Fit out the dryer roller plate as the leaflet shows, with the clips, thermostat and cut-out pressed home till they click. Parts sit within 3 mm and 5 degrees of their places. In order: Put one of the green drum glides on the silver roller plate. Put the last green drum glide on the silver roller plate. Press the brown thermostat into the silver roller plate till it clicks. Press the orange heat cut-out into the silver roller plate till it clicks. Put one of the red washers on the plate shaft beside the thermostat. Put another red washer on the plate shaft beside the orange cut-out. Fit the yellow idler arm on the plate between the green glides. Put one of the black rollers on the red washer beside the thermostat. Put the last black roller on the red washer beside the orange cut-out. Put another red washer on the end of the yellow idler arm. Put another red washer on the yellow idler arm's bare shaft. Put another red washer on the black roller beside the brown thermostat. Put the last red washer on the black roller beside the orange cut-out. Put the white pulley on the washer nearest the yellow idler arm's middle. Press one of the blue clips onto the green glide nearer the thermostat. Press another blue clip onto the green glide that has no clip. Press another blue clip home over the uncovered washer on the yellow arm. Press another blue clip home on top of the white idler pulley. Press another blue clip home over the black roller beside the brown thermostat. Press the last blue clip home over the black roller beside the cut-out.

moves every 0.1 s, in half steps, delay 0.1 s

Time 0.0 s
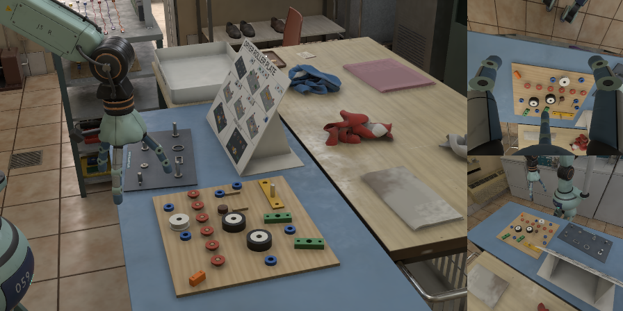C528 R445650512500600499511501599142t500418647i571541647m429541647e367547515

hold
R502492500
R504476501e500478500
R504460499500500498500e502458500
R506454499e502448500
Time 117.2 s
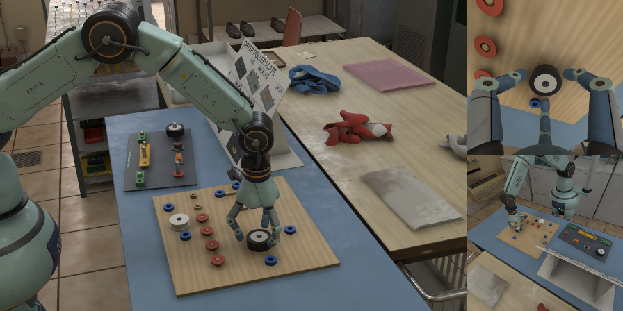C528 R510697524500600500599500516067t500459647i536521647m464521647e443577525

R500510500
hold
R500502500
hold
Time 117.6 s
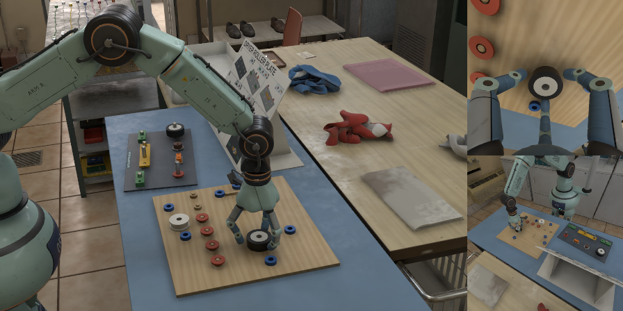C528 R510699524500600500599500516067t500459647i536521647m464521647e444578525

hold
Rt500505500i496497500m504497500
hold
Rt500505500i496498500m505497500
Rt500505500i496498500m505497500
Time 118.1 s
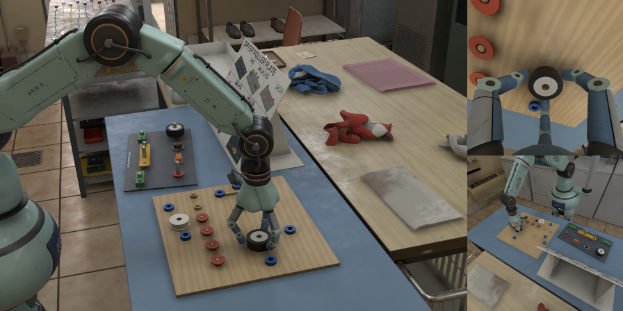C528 R510699524500600500599500516059t500463647i533519647m467519647e444578525

Rt500505500i496498500m505497500
Rt500501500i499499500m501500500
Rt500506498i492495498m509495497
Rt500513495i483490494m517490493
Rt500519493i477487490m523487490
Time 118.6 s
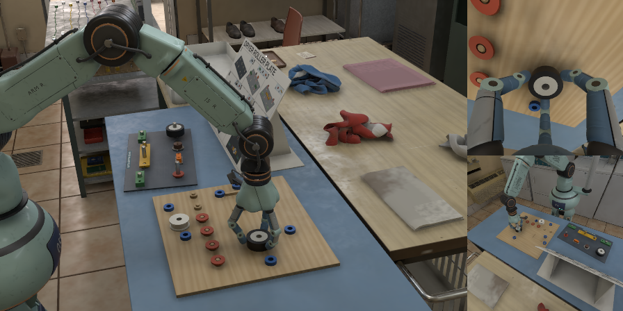C528 R510699524500600500599500516054t500466647i531518647m470517647e444578525

hold
R499490502t500517494
R498474503
R487458518
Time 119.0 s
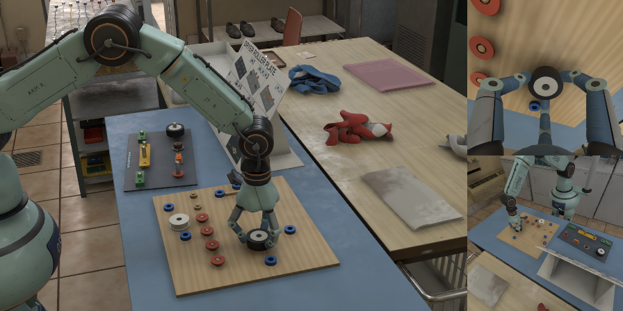C528 R510698524500600500599500516051t500467646i530518646m471517646e443578525

R472446541
R457446563
R447460578
R443474585
